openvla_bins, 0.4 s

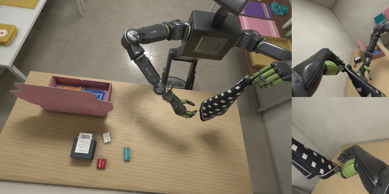R 264 61 885, 89 9 44, 11 90 -42, 24, tips 15 27 124, 21 66 125, 4 66 125, -13 67 122, -28 69 109. L 435 -70 641, -61 44 66, 76 9 64, 0, tips 16 -44 125, 23 -53 126, 4 -48 125, -13 -47 122, -27 -49 110. Base. Camera 1082, 10 -42 -90

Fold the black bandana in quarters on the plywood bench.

128 128 128 128 128 128 64 128 128 128 128 128 128 128 128 128 128 128 128 128 128 128 128 128 128 128 128 128 0 128 128 128 128 128 128 128 128 128 128 128 128 128 128 128 128 128 128
